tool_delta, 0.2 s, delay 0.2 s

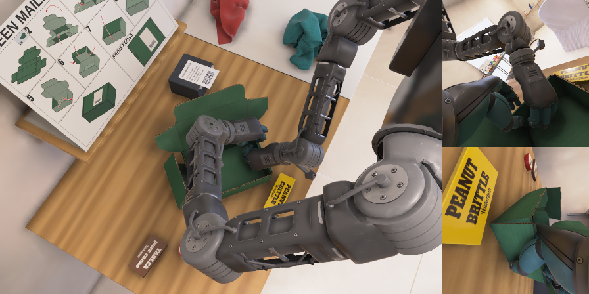R 68 1117 500, -13 75 65, -92 15 -35, 6, tips 15 36 123, 21 57 124, 4 57 124, -12 56 121. L 49 1046 512, 11 96 26, -94 19 -27, 21, tips 15 -29 124, 24 -65 125, 6 -64 125, -10 -40 66. Base. Camera 1138, -4 91 42, 100 4 0

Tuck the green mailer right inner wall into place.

R502498502500499500494t501509497i500494498m500498500r500498500 L501504489499500500503t500502500i500497500m500497500r500500500 B500500500
